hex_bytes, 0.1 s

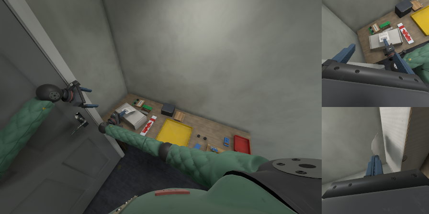R -321 725 624, 44 17 88, -11 98 -13, 0. L -439 467 520, 37 69 62, 50 41 -76, 110. Base. Head -13 46. Camera 865, 0 72 69, 100 -1 0

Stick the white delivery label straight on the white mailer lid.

7F38628117B27FE81AFFF800800800800800800004800800800800800
